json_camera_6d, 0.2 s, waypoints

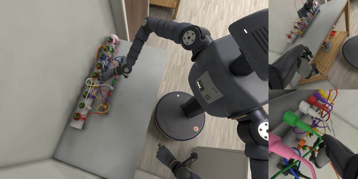R -264 -119 1077, -86 -36 36, -46 85 -27, 0, tips 17 36 105, 19 57 107, 6 45 62, -10 42 56, -22 42 51. L 180 374 886, 5 33 94, 67 69 -27, 11, tips 17 -28 107, 18 -66 108, 6 -43 74, -10 -40 66, -21 -39 60. Base. Camera 1106, -5 -33 -94
{"right": {"position": [-0.264, -0.119, 1.077], "rotation": [0.206, 0.395, 0.896, -0.463, 0.845, -0.266], "gripper": 0.000, "thumb": [0.017, 0.036, 0.105], "index": [0.019, 0.057, 0.107], "middle": [0.006, 0.045, 0.062], "ring": [-0.010, 0.042, 0.056], "little": [-0.022, 0.042, 0.051]}, "left": {"position": [0.180, 0.374, 0.886], "rotation": [0.737, -0.649, 0.186, 0.674, 0.687, -0.273], "gripper": 0.011, "thumb": [0.017, -0.028, 0.107], "index": [0.018, -0.066, 0.108], "middle": [0.006, -0.043, 0.074], "ring": [-0.010, -0.040, 0.066], "little": [-0.021, -0.039, 0.060]}, "base": [0.000, 0.000, 0.000]}

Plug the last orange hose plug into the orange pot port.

{"right": {"position": [-0.264, -0.114, 1.080], "rotation": [0.206, 0.394, 0.896, -0.463, 0.845, -0.266], "gripper": 0.000, "thumb": [0.021, 0.052, 0.097], "index": [0.022, 0.041, 0.097], "middle": [0.006, 0.045, 0.062], "ring": [-0.011, 0.043, 0.056], "little": [-0.021, 0.041, 0.052]}, "left": {"position": [0.180, 0.374, 0.886], "rotation": [0.737, -0.649, 0.186, 0.674, 0.687, -0.273], "gripper": 0.011, "thumb": [0.017, -0.028, 0.107], "index": [0.018, -0.066, 0.108], "middle": [0.006, -0.044, 0.073], "ring": [-0.010, -0.040, 0.066], "little": [-0.021, -0.039, 0.059]}, "base": [0.000, 0.000, 0.000]}
